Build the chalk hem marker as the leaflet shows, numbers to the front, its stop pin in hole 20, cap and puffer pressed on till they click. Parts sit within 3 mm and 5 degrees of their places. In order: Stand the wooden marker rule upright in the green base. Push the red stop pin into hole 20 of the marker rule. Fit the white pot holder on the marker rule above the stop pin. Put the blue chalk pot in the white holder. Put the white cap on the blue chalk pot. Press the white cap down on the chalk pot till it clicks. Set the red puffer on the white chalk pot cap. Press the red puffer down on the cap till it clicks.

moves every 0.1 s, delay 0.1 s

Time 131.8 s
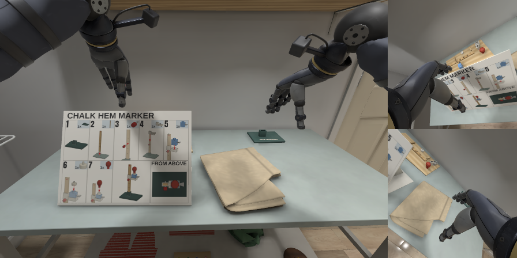C525 R561539356500600500475500597096t515488623i521606624m504606625r487607622l472604602e617541295 L453526359500600500525500403096t515512623i521394624m504394625r487393622l472396602e414519282 E486525

hold
E500490
E500465
E500435
E500414
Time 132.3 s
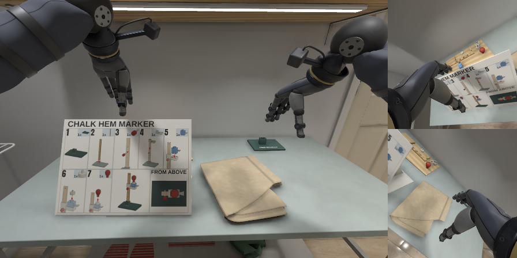C518 R561542356500600500475500597096t515488623i521606624m504606625r487607622l472604602e617544294 L453529358500600500525500403096t515512623i521394624m504394625r487393622l472396602e414522281 E486518

E499414
E499437
hold
hold
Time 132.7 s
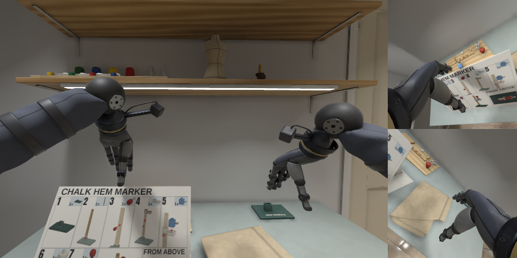C502 R561549356500600500475500597096t515488623i521606624m504606625r487607622l472604602e617551295 L452536359500600500525500403096t515512623i521394624m504394625r487393622l472396602e414529282 E486502

hold
hold
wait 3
E501511
E502535
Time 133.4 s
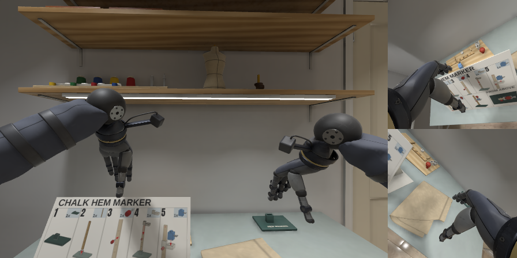C500 R561550356500600500475500597096t515488623i521606624m504606625r487607622l472604602e617551295 L452537359500600500525500403096t515512623i521394624m504394625r487393622l472396602e414530282 E486500

E503569
E504602
E505626
E506636
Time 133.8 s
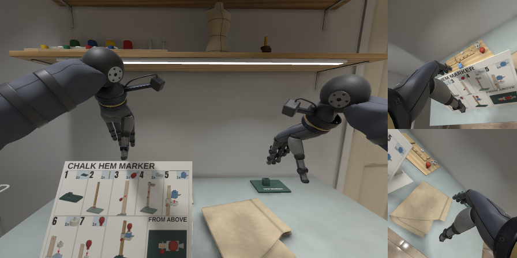C513 R562544355500600500476500597096t515488623i521606624m504606625r487607622l472604602e618546293 L454531359500600500524500403096t515512623i521394624m504394625r487393622l472396602e414524282 E487514

E506631
E505611
E503579
hold
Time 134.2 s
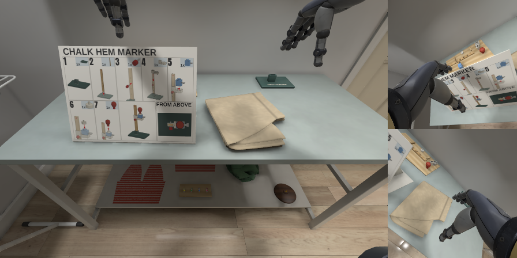C546 R565531357500600500478500598096t515488623i521606624m504606625r487607622l472604602e619533294 L457518363500600500522500402096t515512623i521394624m504394625r487393622l472396602e416511288 E488546

hold
hold
hold
hold
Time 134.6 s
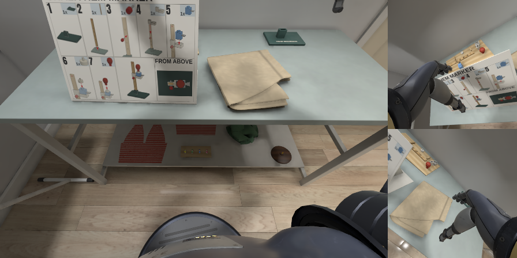C554 R566528359500600500479500598096t515488623i521606624m504606625r487607622l472604602e620530295 L458515366500600500521500402096t515512623i521394624m504394625r487393622l472396602e416508290 E488554

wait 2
B504500500
B515500500
B530500500
B540500500
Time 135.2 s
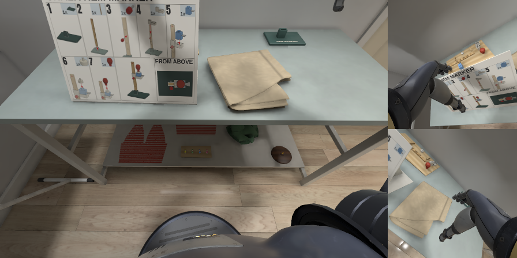C554 R566528359500600500479499598096t515488623i521606624m504606625r487607622l472604602e619530297 L458515366500600501521501402096t515512623i521394624m504394625r487393622l472396602e416509291 E488554

B538500500
B526500500
B510500499
B501500494
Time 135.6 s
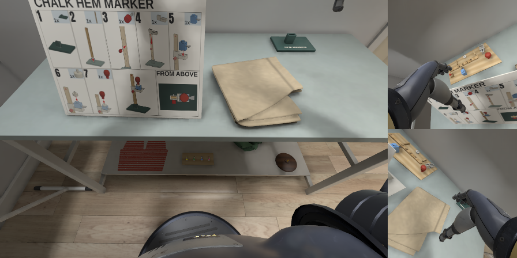C555 R566529359500600499479501598096t515488623i521606624m504606625r487607622l472604602e620530294 L457516366500600499521499402096t515512623i521394624m504394625r487393622l472396602e416508288 E488554

B501500486
B504500478
R501503504 B507500470
L501502502 B509500463
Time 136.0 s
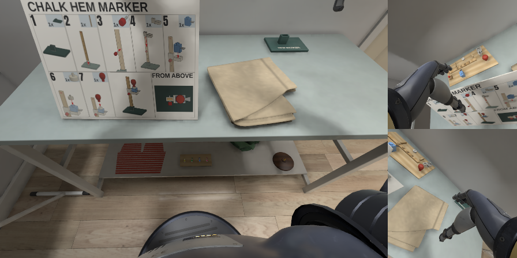C554 R566528359500600500479500598096t515488623i521606624m504606625r487607622l472604602e620530296 L458515366500600500521500402096t515512623i521394624m504394625r487393622l472396602e416508291 E488554

B510500455
B511499449
R501500500 L501500501 B513499442
R501500500 L501500501 B514499437
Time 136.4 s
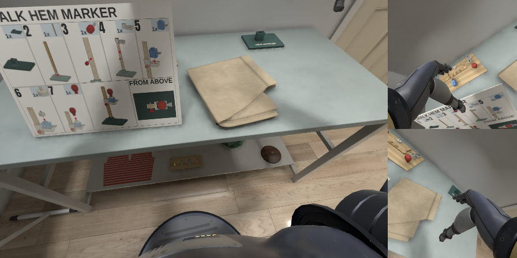C554 R566528359500600500479500598096t515488623i521606624m504606625r487607622l472604602e620530296 L458515366500600500521500402096t515512623i521394624m504394625r487393622l472396602e416508290 E488554

B515499433
L501499499 B516499428
B517499424
B518499421
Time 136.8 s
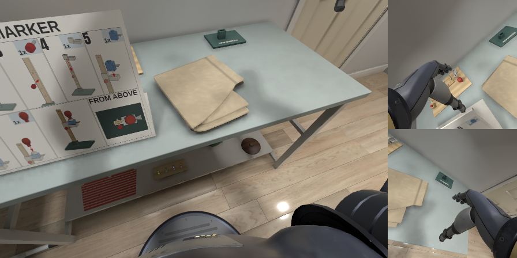C554 R566528359500600500479500598096t515488623i521606624m504606625r487607622l472604602e620530295 L458515366500600500521500402096t515512623i521394624m504394625r487393622l472396602e416508290 E488554

B519499419
B519498417
R501500499 B518498415
B518498416
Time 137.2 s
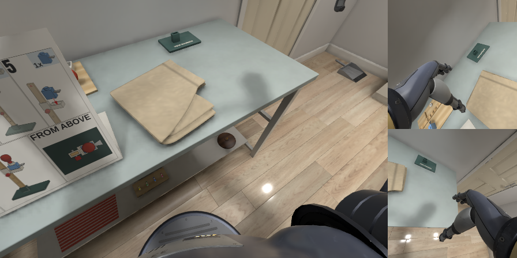C554 R566528359500600500479500598096t515488623i521606624m504606625r487607622l472604602e622530292 L458515366500600500521500402096t515512623i521394624m504394625r487393622l472396602e419508294 E488554

B519498418
B519498420
R499500501 B518498422
B516499425
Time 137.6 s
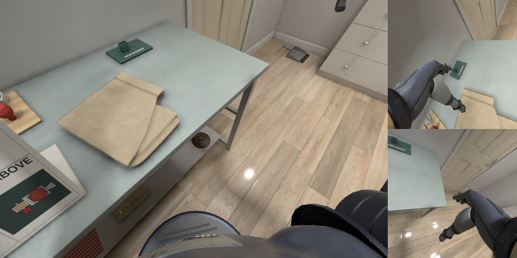C554 R566528359500600500479500598096t515488623i521606624m504606625r487607622l472604602e620530295 L458515366500600500521500402096t515512623i521394624m504394625r487393622l472396602e416508290 E488554

B516499429
B515499433
B514499437
R499500500 B512499444
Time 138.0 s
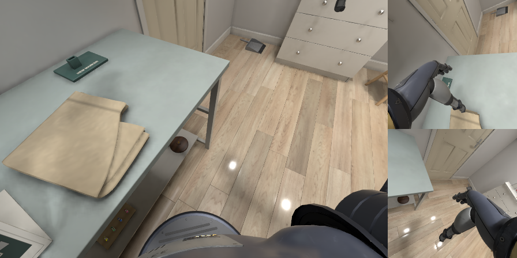C554 R566528359500600500479500598096t515488623i521606624m504606625r487607622l472604602e620530295 L458515366500600500521500402096t515512623i521394624m504394625r487393622l472396602e416508290 E488554

B511499450
B510499457
B508499464
R499500500 L498500500 B506499471
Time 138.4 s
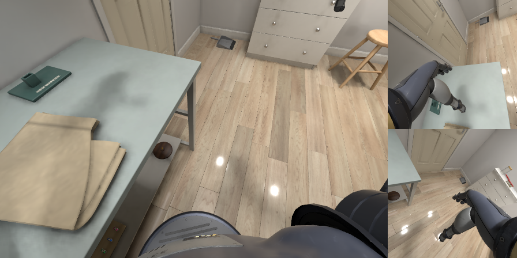C554 R566528359500600500479500598096t515488623i521606624m504606625r487607622l472604602e620530295 L458515366500600500521500402096t515512623i521394624m504394625r487393622l472396602e416508290 E488554

B505499479
R499499499 B503499487
R498499501 L499500499 B501499495
L498500499
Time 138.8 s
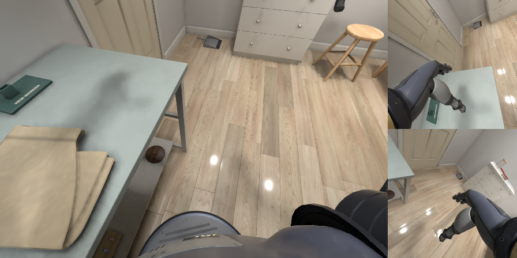C554 R566528359500600500479500598096t515488623i521606624m504606625r487607622l472604602e620530295 L458515366500600500521500402096t515512623i521394624m504394625r487393622l472396602e416508290 E488554

hold
hold
hold
R500499500 L500499500 B500500500
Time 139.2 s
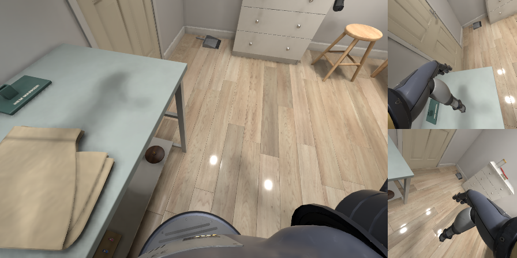C554 R566528359500600500479500598096t515488623i521606624m504606625r487607622l472604602e620530296 L457515366500600500521500402096t515512623i521394624m504394625r487393622l472396602e416508290 E488554

R500497500 L500497500
R500493500e500493500 L500493499e500493500
R500490500e501489499 L500490499e499489500
R499487499e501486499 L500487499e499486500
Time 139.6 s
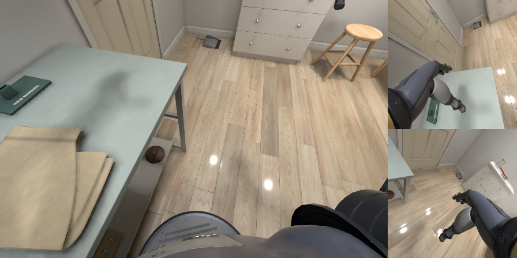C554 R566528359500600500479500598096t515488623i521606624m504606625r487607622l472604602e619529296 L458515366500600500521500402096t515512623i521394624m504394625r487393622l472396602e416508290 E488554

R500484499e500485500 L500485500e499484500
R500481500e500481500 L500481500e500481500
R500478500e499479500 L500478500e501480500
R500475499e498478501 L500475500e503478500
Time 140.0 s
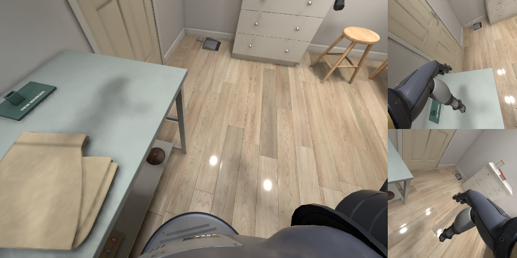C554 R566528359500600500479500598096t515488623i521606624m504606625r487607622l472604602e619530296 L458515365500600500521500402096t515512623i521394624m504394625r487393622l472396602e416508290 E488554

R500475499e498478502 L500475500e502477500
R500477500e500478501 L500477500e500478500
R500477500e500477500 L500477500e500477500
R500478500e500477499 L499478500e500478500
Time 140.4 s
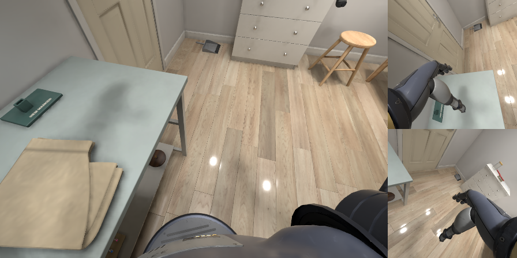C554 R566526359500600500479500598096t515488623i521606624m504606625r487607622l472604602e619529296 L458514366500600500521500402096t515512623i521394624m504394625r487393622l472396602e417508290 E488554

R499479500e500479500 L500479499e500479500
R500479500e500480500 L500479499e500480500
R500480500e500480500 L500480500e500480500
R500480500e500480500 L500480500e500480500
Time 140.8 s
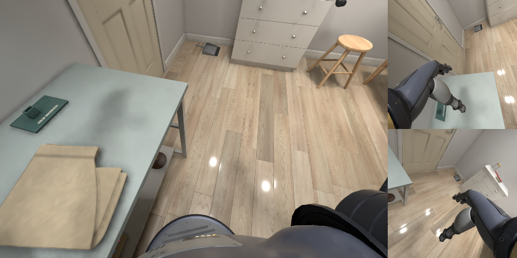C554 R566526359500600500479500598096t515488623i521606624m504606625r487607622l472604602e619529296 L458514365500600500521500402096t515512623i521394624m504394625r487393622l472396602e417508290 E488554

R500480500e500480500 L500480500e500480500
R500481500e500480500 L500480500e500480500
R500481500e500481500 L500481500e499480500
R500479500e500479500 L500479500e500479500
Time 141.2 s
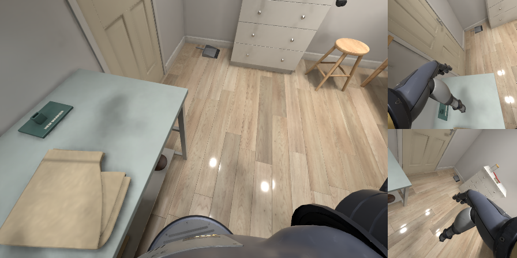C554 R566526359500600500479500598096t515488623i521606624m504606625r487607622l472604602e619529296 L458514366500600500521500402096t515512623i521394624m504394625r487393622l472396602e417508290 E488554

R500479499e500479500 L499479500e500479500
R499479499e500480500 L500479499e500480500
R499480500e500480500 L500480499e500480500
R500480500e500480500 L500480500e500480500
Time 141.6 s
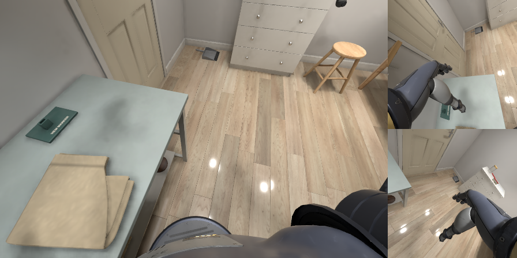C554 R566526359500600500479500598096t515488623i521606624m504606625r487607622l472604602e619529296 L457514365500600500521500402096t515512623i521394624m504394625r487393622l472396602e417507290 E488554

R500480500e500480500 L500480500e500480500
R500480500e500480500 L500480500e500480500
R500480500e500480500 L500480500e500480500
R500480500e500480500 L500480500e499480500
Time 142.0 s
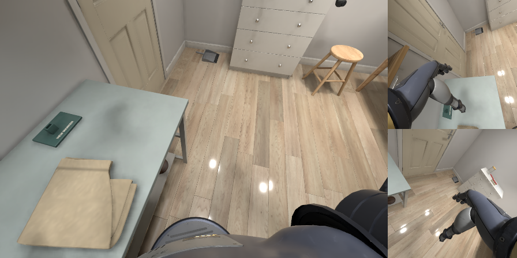C554 R566526359500600500479500598096t515488623i521606624m504606625r487607622l472604602e619529296 L458514365500600500521500402096t515512623i521394624m504394625r487393622l472396602e417507290 E488554

R500479500e500479500 L500479500e500479500
R500479499e500479500 L499479500e499480500
R500478499e500479500 L500479499e500479500
R500479500e500479500 L500480499e500480500
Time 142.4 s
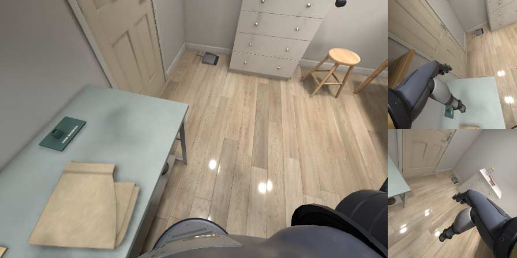C554 R566526359500600500479500598096t515488623i521606624m504606625r487607622l472604602e619529296 L457514366500600500521500402096t515512623i521394624m504394625r487393622l472396602e417508290 E488554

R500481500e500480500 L500481500e500480500
R500481500e500480500 L500480500e500480500
R500479500e500480500 L500479500e500479500
R500479500e500479500 L500479500e500479500
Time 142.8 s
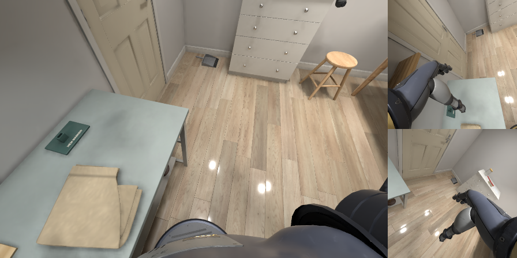C554 R566526359500600500479500598096t515488623i521606624m504606625r487607622l472604602e619529296 L458514366500600500521500402096t515512623i521394624m504394625r487393622l472396602e417508290 E488554

R499480499e500479500 L500479499e500480500
R499480499e500480500 L499480499e499481500
R500479500e500480500 L499480500e500480500
R500480500e500480500 L500480500e500480500
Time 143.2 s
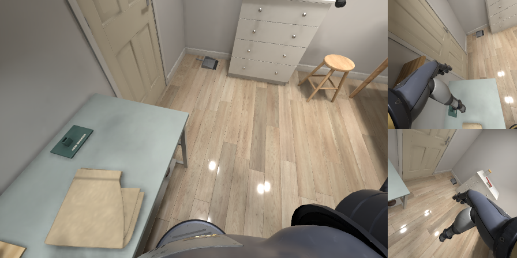C554 R566526359500600500479500598096t515488623i521606624m504606625r487607622l472604602e619529296 L458514365500600500521500402096t515512623i521394624m504394625r487393622l472396602e417508290 E488554

R500479500e500480500 L500479500e501479500
R500480500e500480500 L500480500e500480500
R500480500e500480500 L500480500e499480500
R500481499e501480499 L500481500e499480500
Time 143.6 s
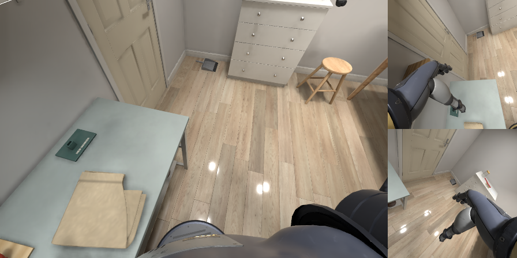C554 R566526359500600500479500598096t515488623i521606624m504606625r487607622l472604602e619528296 L457514366500600500521500402096t515512623i521394624m504394625r487393622l472396602e417506290 E488554

R500482499e501481499 L500482500e498481500
R500484500e502482499 L500484499e497482501
R500487500e501485499 L500487499e497486500
R500491500e501490499 L499491500e499490500
